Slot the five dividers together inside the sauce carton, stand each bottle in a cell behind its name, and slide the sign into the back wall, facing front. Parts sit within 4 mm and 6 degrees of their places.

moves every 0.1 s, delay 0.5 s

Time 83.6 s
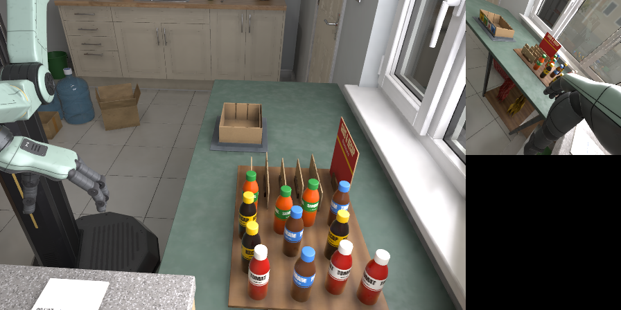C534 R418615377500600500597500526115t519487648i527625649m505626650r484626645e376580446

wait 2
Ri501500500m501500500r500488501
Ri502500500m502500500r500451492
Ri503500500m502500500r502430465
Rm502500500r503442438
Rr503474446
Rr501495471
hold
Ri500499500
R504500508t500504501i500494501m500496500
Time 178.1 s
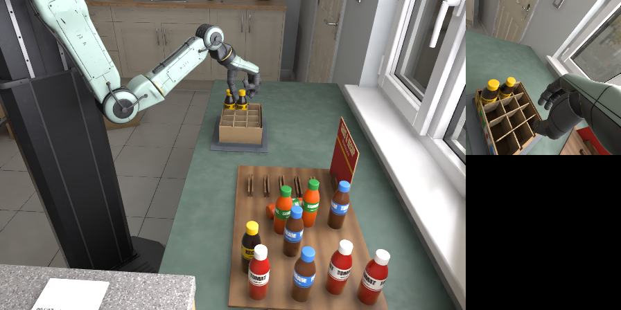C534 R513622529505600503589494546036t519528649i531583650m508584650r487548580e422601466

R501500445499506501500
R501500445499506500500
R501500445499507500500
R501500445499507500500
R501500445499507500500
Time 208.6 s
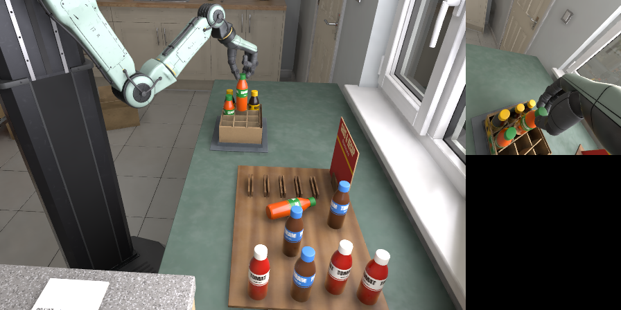C534 R512611553505600503585495553016t520538648i531573650m508574649r487552568e431596479

R500514500
R499521499
R499528499
R500529499
R500527500
R499521500
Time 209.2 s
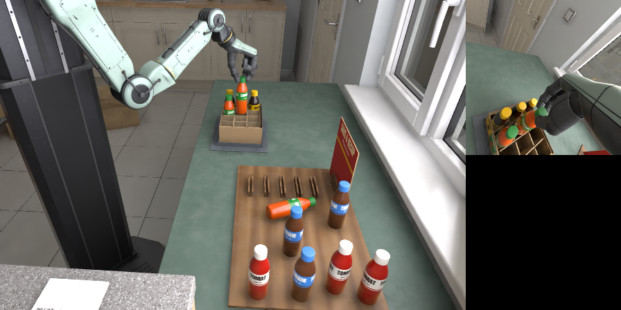C534 R512615553504600503584495554016t520538648i531573650m508574649r487552568e430596478

R499513500
hold
R500501499
hold
hold
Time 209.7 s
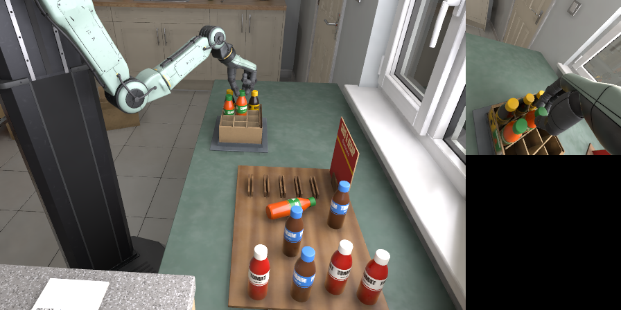C534 R512629553504600503584495554016t520538648i531573650m508574649r487552568e426598475

Rt502522493i498487496m499490496
R500500500t501508498i499496499m500496499
R500499500t500499500i500501500m500501500
hold
Ri500501500
Rt500500499m500501500
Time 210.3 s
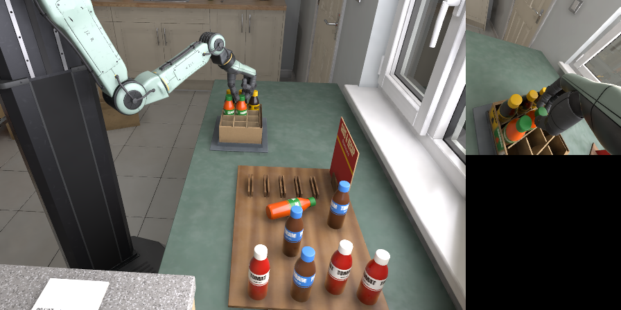C534 R512633553505600503584495554017t520538648i532573650m508574650r487552568e425599474

R500497500t500498500i499503500m500503500
R500494500t500493500i499508499m500507500r500498503
R500487500t500491500i499510499m500509500r500499506
R500483500t500494500i500506499m500505500r500499506
R500488500i500502500r500499507
Rr500498505
Rr500498504
Rr500499502
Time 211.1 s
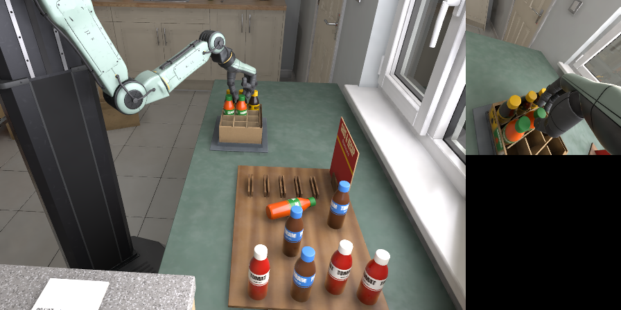C534 R512631553505600503584495554030t520532648i531580650m508581650r487551570e425598474

hold
Rt499496501i499506502m499495497r500500501
Rt499484503i496519503m498480484
Rt500470501i496532500m499469462
Rt501467498i492529498m500478456
Rt501476497i493521496m501491465
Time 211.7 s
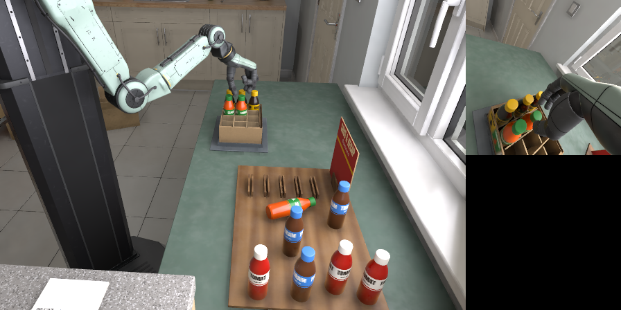C534 R512627553505600503584495554038t520527648i531584650m508584650r487548579e426598475

Ri494509497m501498478
hold
hold
Rt500499500i500501500m500500498
R501501497500501500500t500507501i500492502
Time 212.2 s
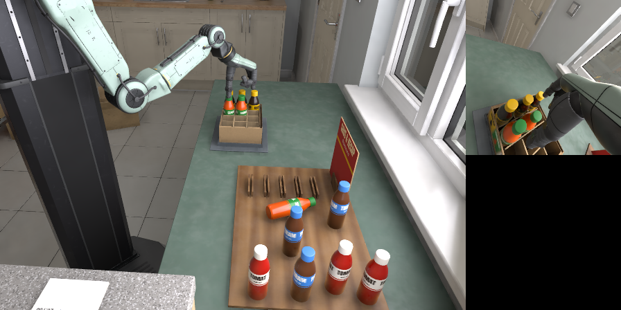C534 R512627553505600503584495554072t520495649i524619650m507554606r487548580e426598475

R505502487500505500500t500511501i500488502
R510504476501510500500t500513501i500486501
R514506467501514501500t500511500i500489500
R516508461500517501500t500511500i500490500
R517508460500518500500t500511500i500490500
